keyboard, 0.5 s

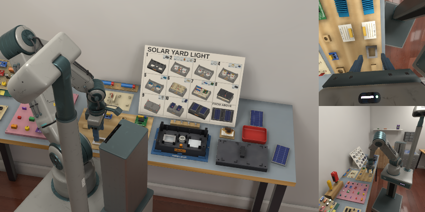R -202 1397 1320, 0 100 0, -19 0 -98, 54. Base. Camera 1453, 2 69 73, 100 -3 0

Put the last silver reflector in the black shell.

> f12
